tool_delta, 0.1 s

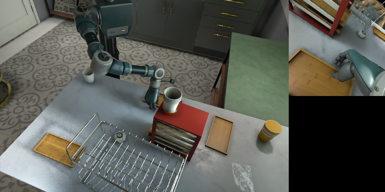R 115 929 807, 21 97 16, -42 23 -88, 23, tips 15 28 125, 24 66 125, 6 65 124, -10 40 66, -21 39 59. Base. Camera 947, 3 73 69, 100 -5 0

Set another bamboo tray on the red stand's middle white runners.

R498499505501500500492t500504500i500496500m500497501r500500500l500500499 B500500500
